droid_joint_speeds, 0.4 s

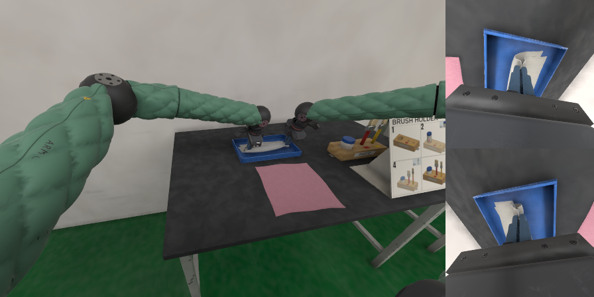R joints -43 114 29 106 87 -51 -50, 778 -556 54, 38 -3 -93, -92 7 -38, 2. L joints 104 -8 -110 77 86 -68 -6, 793 -349 53, 37 -3 -93, 92 -7 38, 2. Torso joints 527. Base. Camera 148 -32 506, 81 -22 -55, -27 -96 0

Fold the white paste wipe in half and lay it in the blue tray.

[-0.01, -0.07, -0.06, 0.10, -0.14, 0.05, 0.10, 0.96, -0.02, 0.00, -0.07, 0.11, -0.06, 0.06, 0.14, 0.96, 0.002, 0.000, 0.000, 0.000]
